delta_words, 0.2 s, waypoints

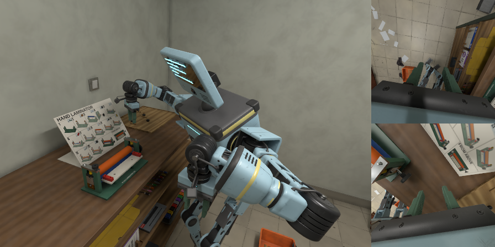R -304 532 1208, 0 100 0, -63 0 78, 45. L 58 498 483, 0 100 0, -87 0 49, 48. Base. Camera 719, 2 41 91, 100 -5 0

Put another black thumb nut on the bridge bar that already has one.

R left 9 down 12 away 65 ccw 11 L right 0
